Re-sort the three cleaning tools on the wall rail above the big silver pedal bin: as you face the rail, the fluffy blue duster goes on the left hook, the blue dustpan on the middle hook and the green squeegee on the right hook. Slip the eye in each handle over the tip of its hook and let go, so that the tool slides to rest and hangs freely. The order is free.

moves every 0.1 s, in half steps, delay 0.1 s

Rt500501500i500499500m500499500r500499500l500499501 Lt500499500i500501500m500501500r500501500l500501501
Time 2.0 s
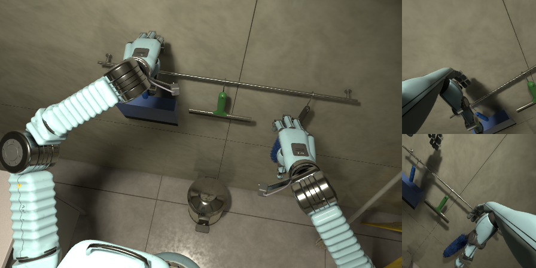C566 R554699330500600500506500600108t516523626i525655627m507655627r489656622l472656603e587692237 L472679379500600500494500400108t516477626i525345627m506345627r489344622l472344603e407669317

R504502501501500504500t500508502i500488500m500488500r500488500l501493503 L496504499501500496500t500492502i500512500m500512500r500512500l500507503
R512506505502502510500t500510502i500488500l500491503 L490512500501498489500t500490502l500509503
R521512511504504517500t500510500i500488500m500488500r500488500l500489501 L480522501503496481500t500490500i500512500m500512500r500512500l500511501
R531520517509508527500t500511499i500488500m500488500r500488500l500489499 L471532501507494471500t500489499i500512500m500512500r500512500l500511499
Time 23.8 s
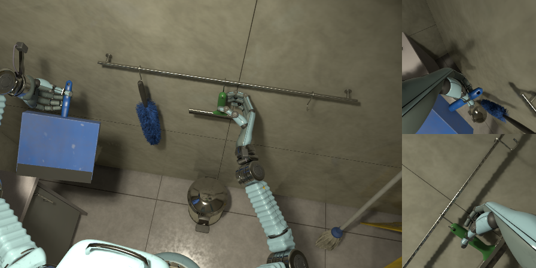C566 R524734385416494553554497584040t516560627i525616628m506616627r489617622l472620606e566755260 L399718384587549507548420465015t515426625i524395627m507393628r489389624l472374606e361702302

R493498504t500505499i500495500m500495500r500495500l500495500
Rt500505500i500495500m500495500r500495500l500495500
Rt499505502i500495500m500495500r500495500l500495500
Rt500505500i500495500m500495500r500495500l500495500
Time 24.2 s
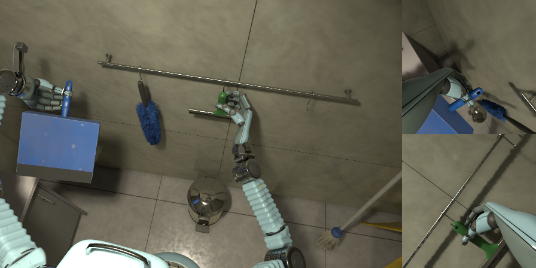C566 R521733387416494554554497584027t517567626i525610628m506610627r489611622l472613606e564756262 L399718384587549507548420465015t515426625i524395627m507393628r489389624l472374606e361702302

Rt500505499i500495500m500495500r500495500l500495500
Rt500502500i500495500m500501500r500495500l500495500
Rt500502500i500499500m500500499r500495500l500495500
Rt500507499i499496499m500498499r500499500
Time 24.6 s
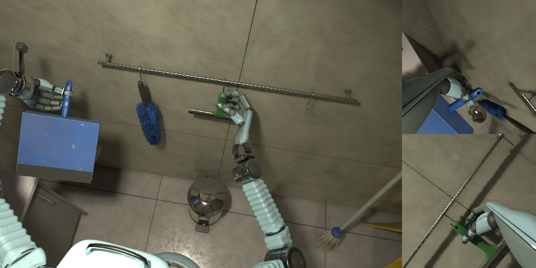C566 R521733387416494554554497584019t516570628i525605628m506606627r489605622l472606606e565756262 L399718384587549507548420465015t515426625i524395627m507393628r489389624l472374606e361702302

Rt501513496i499493498m500495499r500498500
Rt501515495i499492497
Rt501514496i499491498m500495499r500498499l500499500
Rt501514495
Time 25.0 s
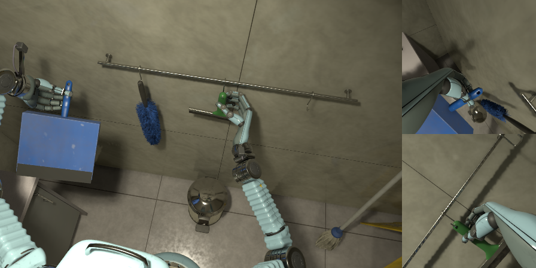C566 R521733387416494554554497584016t516572628i525604627m506605627r489605623l472604606e565756262 L399718383587549507548420465015t515426625i524395627m507393628r489389624l472374606e361702302

Rt502514495l501508500
hold
Rr500497500l501508500
Rl501508499
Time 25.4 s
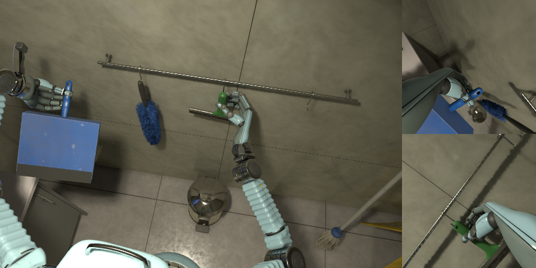C566 R521733387416494554554497584016t516572628i524604627m507605627r489605622l473611606e565756262 L399718383587549507548420465015t515426625i524395627m507393628r489389624l472374606e361702302

Rl500508499
Rl500508499
Rl500506500
hold
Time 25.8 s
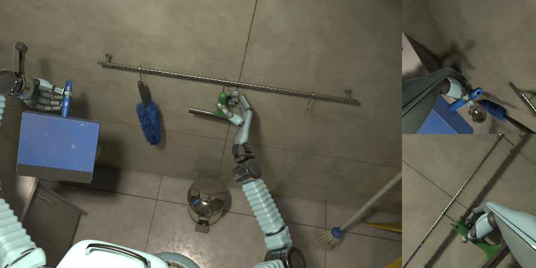C566 R521733386416494554554497584016t516572628i524604627m507605627r489604622l473620605e564756262 L399718383587549507548420465015t515426625i524395627m507393628r489389624l472374606e361702302

hold
hold
R501496494492500502500
R499494488484500504500
R498490482476500504500
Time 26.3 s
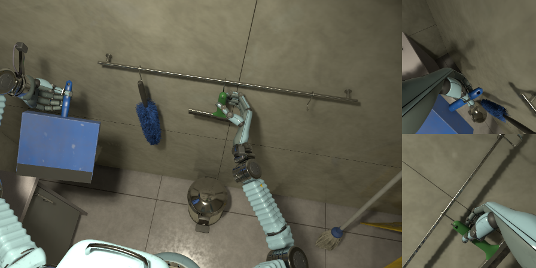C566 R521733386416496554554501584016t516572628i524604627m507605627r489604622l473622605e566754262 L399718384587549507548420465015t515426625i524395627m507392628r489389624l472374606e361702302

R497488480470500505500
R496490483467498506500e548410513
R497490486464498505500
R499490486466500504500
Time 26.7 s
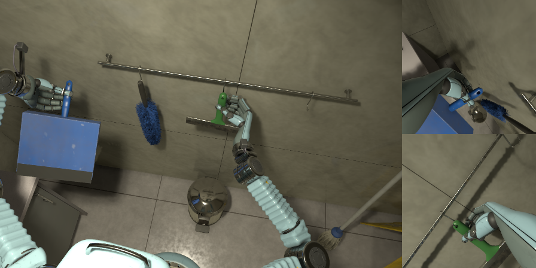C566 R521732383416504554554523581016t517572628i524605627m507604627r489604622l473622605e575739264 L399718384587549507548420465015t515426625i524395627m507393628r489389624l472374606e361702302

R499492486466500504500
R499492488466498504500
R499492486466498504500
R499492486465500507500
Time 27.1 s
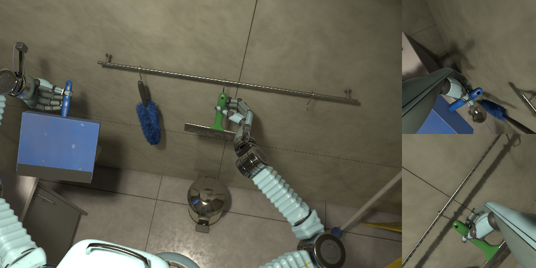C566 R520731380416515552552546572016t517572628i524605627m507605627r489604622l473622605e580723268 L399718384587549507548420465015t515426625i524395627m507393628r489389624l472374606e361702302

R499492488465500507500
R499490488464500505500
R500490490464500505500e492462527 L503498497
R500488492465498507500 L511498495496500499500
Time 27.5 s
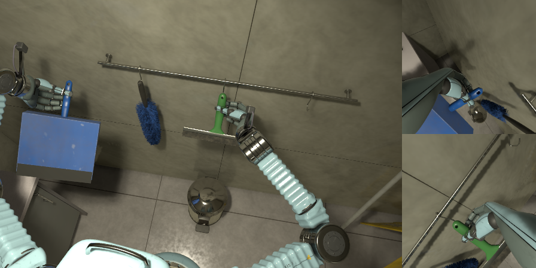C566 R520729378415523547550563559016t517572628i525605627m507605627r489604623l473622605e579713273 L399718384587549507548420465015t515426625i524395627m507393628r489389624l472374606e361702302

R501486494465498507500 L523498494
R499486496467500506500 L548496492495502497500
R500486498467500506500 L570498491495502495500
R500484498468500506500 L590498488494502493500e523502517
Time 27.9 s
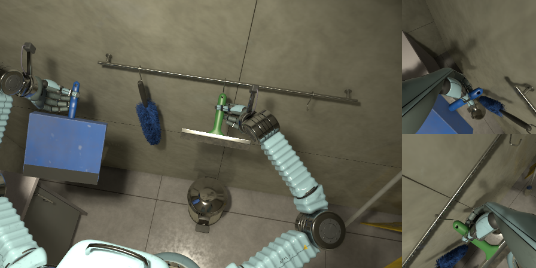C566 R520726376413532539546581537016t517572628i525605627m507605627r489604623l473622605e576707281 L407718382588547506546418466015t515426625i524396627m507392628r489389624l472374606e363703304

R501482498472500503500 L599498486494502493500e528504520
R499474496482500502500 L603498485494504493500
R500468492 L605500484494504493500
R506468484 L608498486494504491500
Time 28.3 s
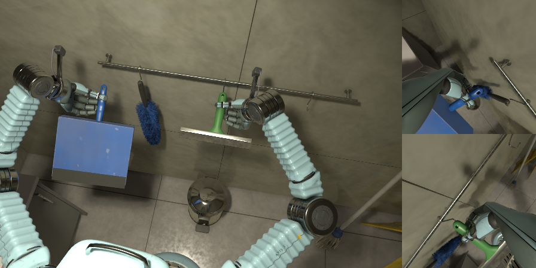C566 R519722376412536532544587522016t517572628i524605627m507605627r489604623l473622605e570703288 L429718380590542503541415467015t515426625i524396627m507392628r489389624l472374606e369704309

R516474473 L607498484494504491500
R535482458 L605498484494502493500
R557492447 L603500485492502494500
R579496454 L607498484494504491500
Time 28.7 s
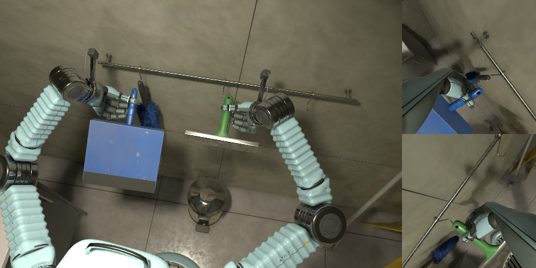C566 R525717369413536533544587523016t517572628i524605627m507605627r489604623l473622605e574700284 L453718377593537500535412468015t515426625i524396627m507392628r489388624l472374606e380706316

R595498468 L607500484494504491500
R602498479 L604500487494504491500
R602498481 L604500487494502493500
R604500480 L604500487494502493500
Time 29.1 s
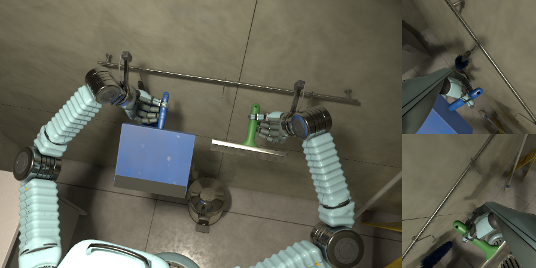C566 R546717362412535533543587523016t517572628i524605627m507605627r489604623l473622605e581698271 L477718373595531497529409470015t515426625i524396627m507392628r489388624l472374606e394707321

R605502482 L606500486494502493500
R604500487 L604500489495502495500e576486508
R600502490 L603502491e575482502
R589502492 L591502492498500499500
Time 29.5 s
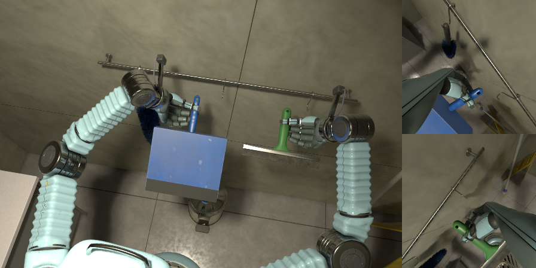C566 R567717359412535532543587523016t517572628i524605627m507605627r489604623l473622605e583697265 L498718371596527494525407472015t515426625i524396627m507392628r489388624l472374606e411705324

R573504494 L575502494
R549502496 L550500496
R526502498 L526500498
R508498500 L510500500
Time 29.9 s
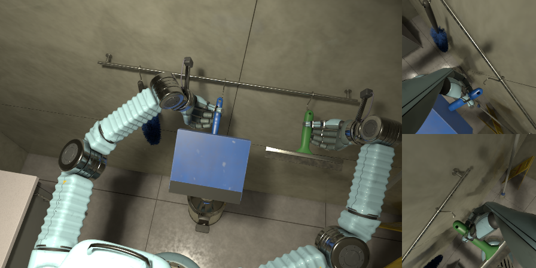C566 R584718357412535532543587523016t517572628i524605627m507605627r489604623l473622605e582697267 L516719370596527494524407472015t515426625i524396627m507392628r489388624l472374606e425702323

L500498500
hold
hold
hold
hold
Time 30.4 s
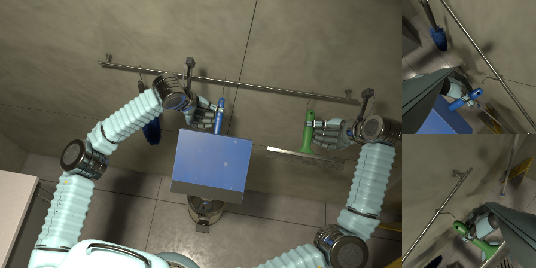C566 R585718358412535533544587523016t517572628i524605627m507605627r489604623l473622605e582696268 L517719370596527495524407472015t515426625i524396627m507392628r489388624l472374606e426702323

R502496508 L498498509496500499500
R504496517 L498496519
R504498524 L498498525495500497500
R502500524 L500500525
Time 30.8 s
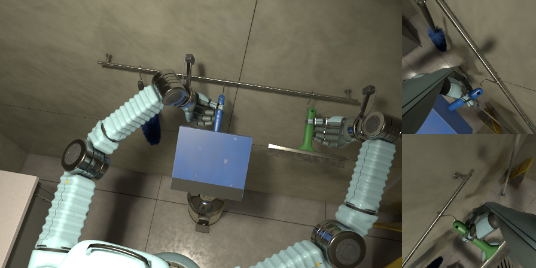C566 R586718359412535533544587523016t517572628i524605627m507605627r489604623l473622605e581696270 L517719372596526494523407472015t515426625i524396627m507392628r489388624l472374606e427701323

R498504515 L501504514
R495510505 L503508503
R496512499 L501512498
R498510500 L501512498
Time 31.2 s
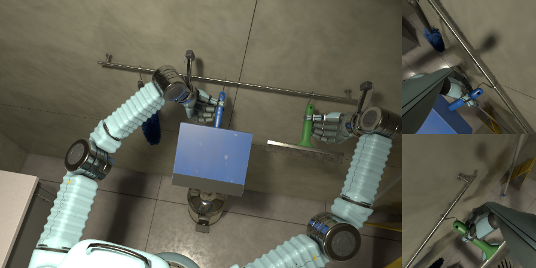C566 R586720363412535532544587523016t517572628i524605627m507605627r489604623l473622605e579697275 L518721376597525494522406473015t515426625i524396627m507392628r489388624l472374606e429701323

R498510500 L500512500
R500510500 L498510500
L496504499
R500500498
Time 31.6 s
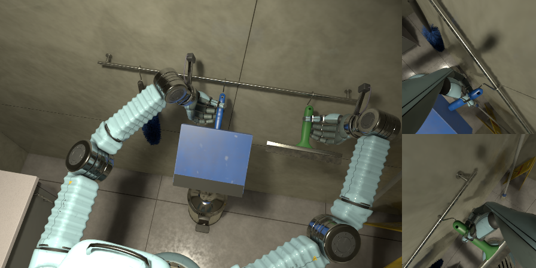C566 R586722363412535533544587523016t517572628i524605627m507605627r489604623l473622605e579698274 L518723376597525494522406473015t515426625i524396627m507392628r489388624l472374606e429703323

L497498497
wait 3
R498498499
R495498497
hold
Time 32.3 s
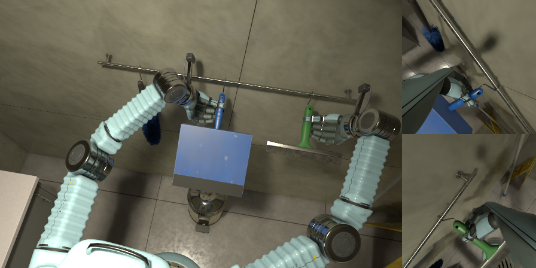C566 R586722364412535533544587523016t517572628i524605627m507605627r489604623l473622605e579698274 L518723376597525494522406473015t515426625i524396627m507392628r489388624l472374606e429703323

hold
R500498498
hold
R500502500502500500500 L498502499
R499508502504500499500 L499510502500500500500
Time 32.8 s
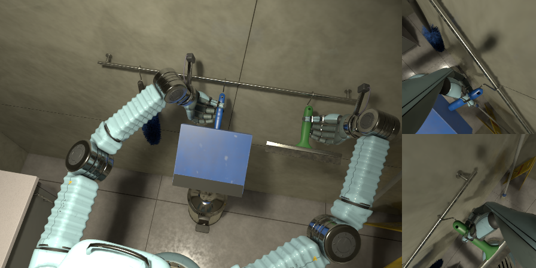C566 R585722364412535533544587523016t517572628i524605627m507605627r489604623l473622605e579698274 L518723376597525494522406473015t515426625i524396627m507392628r489388624l472374606e429703323

R500514502508500498500 L499514504506500499500
R500516502512500499500 L499514502512500497500
R500514502518500498500e518508454 L499512502518500498500
R500512500526502496500 L499512502524500496500
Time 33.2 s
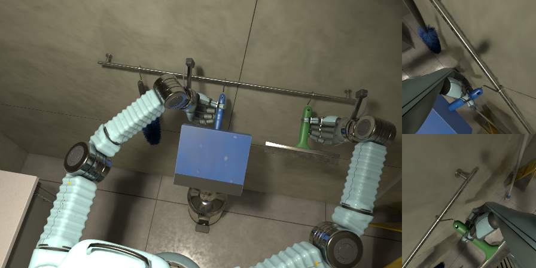C566 R586726365413534535545584530016t517572628i524605627m507605627r489604623l473622605e581701270 L518726377597523496521409465015t515426625i524396627m507392628r489388624l472374606e427706323

R500512498532502494500 L497512503528500495500
R500514500533500494500 L499512504530500495500e465530498
R499514502532498494500 L499512506530500495500e466530496
R499514502532500494500 L499510506530500495500e470528495
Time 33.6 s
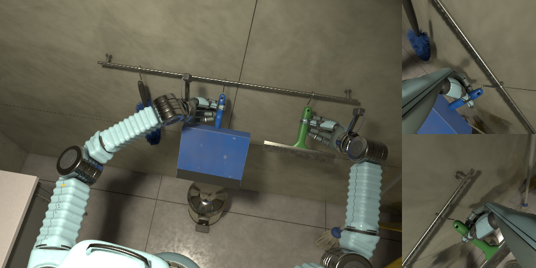C566 R586728366414528543548573549016t517572628i525605627m507605627r489604623l473622605e586703256 L518729379598520501517419444015t514426625i524396627m507393628r489388624l472374606e419713323

R499514504532500494500 L499510506530500495500
R501512504532500494500 L499508506528500495500
R499512506532500496500 L500506508528498495500
R499510506534500496500 L500506508530498495500
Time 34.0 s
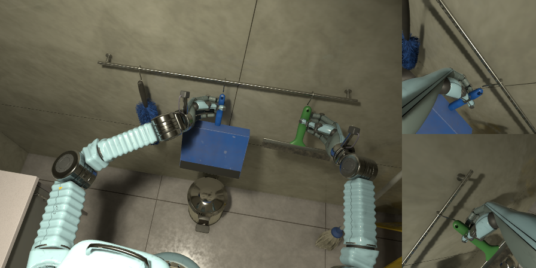C566 R586730368415520549551557565016t517572628i525605627m507604627r489604623l473622605e587706247 L519730381599515506514434426015t515426625i524396627m507393628r489388623l472374606e414720322

R501510506533500494500 L502506508530500495500
R502508508533500494500 L502504508530500495500e496554483
R500508508533500494500 L499504506532500494500e502566475
R502508508533500494500 L499502506532500494500e505568472
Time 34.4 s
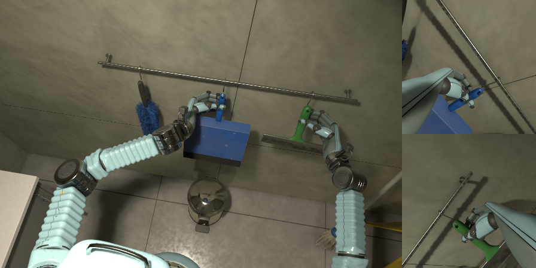C566 R586732370416511553553536577016t517572628i524605627m507604627r489604622l473622605e587718243 L519732383599509509512454412015t515426625i524396627m507393628r489390623l472374606e412730319

R501506506530500495500 L499502506525500494500
R501504504522500499500l499503500 L500500506519500495500
R499502502512502499500 L500498502512500497500
R498500500 L500498498
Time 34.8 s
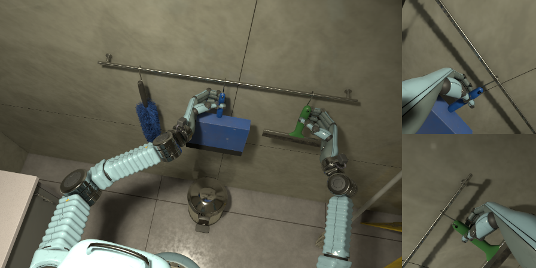C566 R587733372416503554553519582016t517572628i524605628m507604627r489603622l473624606e582734244 L519732385599504509510471405015t516426625i524395627m507393628r489390623l472374606e413741314

R500500498502500500500l500502501
L498498500500498500500
Ri499493498
L500498498
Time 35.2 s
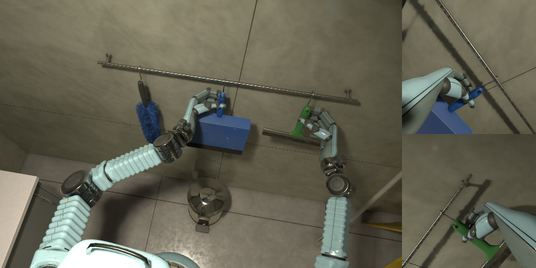C566 R587733372416503554554518582016t517572628i524605628m507604627r489603622l472627606e582736244 L519732385599503510511472404015t516426625i524395627m507393628r489391623l472374606e413742314

hold
R498500499502500500500t500507498i500496499m500498499r500499500 L500500500504500499500t501494499i500504499m500503499r500503499
R499500502508500500500t500499500i500499500m500499500r500499500 L499500502510500498500t500501500i500501500m500501500r500500501
R499502504514500499500t500496500i500502500m500502500r500502500l500502500 L500500502514496499500t500502500i500498500m500498500r500498500l500498500
R500502508522500497500t500496500i500504500m500504500r500505500l500505500 L500500502518486498500t500504500i500496500m500496500r500496500l500495500e534546469
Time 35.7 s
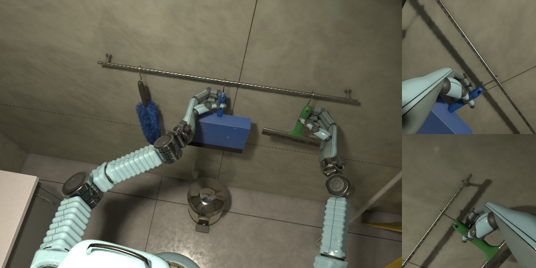C566 R587733372416502554554516583017t517572628i524606627m507605627r489604623l472627606e581738245 L519732385599502510511476403017t516427625i525395627m507393628r489390623l472374606e414744313

R502502508522500497500t500494501i500510500m500509500r500512500l500511500 L500502502520480497500t500510502i500487500m500488500r500494500l500491500
R501502506518500498500t500485500i500522499m500521500r500517501l500521500 L501504504522478497500t501524502i500476500m500476499r500483499l500480500
R504500501510500498500t500481501i500522500m500518502r500523500l499523496 L501502504520482497500i500478500r500481500l501486501
R511502493504500499500t499486499m500517500r500516500l500511498 L501502504516490496500t500516500m500488499r500485499l501496500
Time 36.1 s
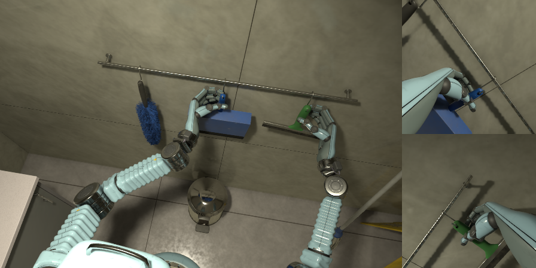C566 R587733373416496554554504584030t517566628i524613628m507612627r489612623l472636607e574749250 L520732386598499521521489403033t516434627i525386628m507384628r489384623l472366606e422753306

R523498484t499490499r500510499l501498500 L493502504510496498500m500493500r500494499l500504500
R533502475t499495499l501492502 L482502502t500503500m500492500l500506499
R535498456l500495500 L467502498t500502500l499507499
R528492431r500501500l499495499 L454502489m500493499
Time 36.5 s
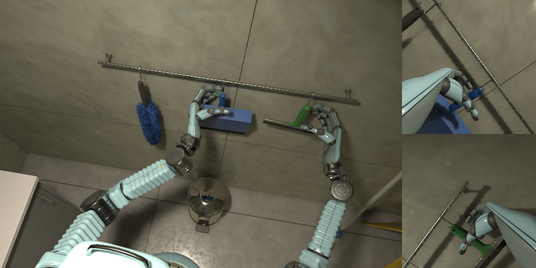C566 R592733370416495554554500584069t516546628i524632628m507632627r489632623l472648606e573750250 L519732386596495527526498404067t516453628i525368627m506371628r488367622l473359606e424757303

R520488413l500494500 L447498468m501495499
R515484404l500495500 L448492441m500501500
R512484408l500496500 L450490424m500503500e445528470
R511488421l500495500 L454488414e447526468
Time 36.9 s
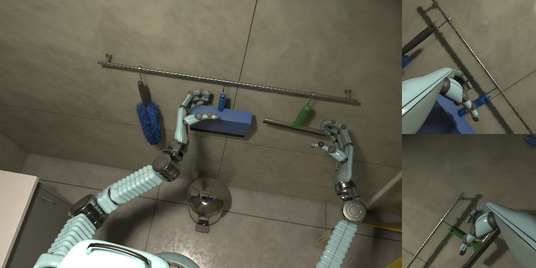C566 R597732356416495554554501584070t516546628i524632628m507632627r489633623l472641606e574750235 L510732381596495527527498404072t516454628i525368627m507364627r488367622l472365606e413761299

R508492440 L457488418e454524466
R504492460 L464490429e463520468
R501496479 L472492445e471514476
L481494466e482508484
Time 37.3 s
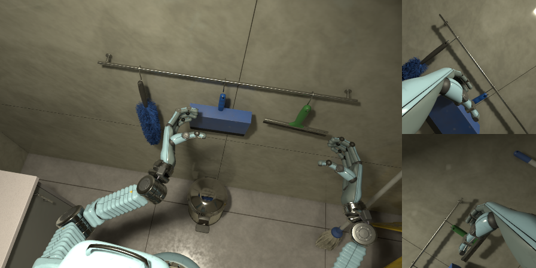C566 R600729340416495554554501584070t516546628i524632628m507632627r489633623l472636606e574750224 L500730364596495527527498404070t516454628i525368627m506367627r488367622l472365606e404767292

L491498482e489504490
L496500493e495502497
R500500498 Le498500500
hold
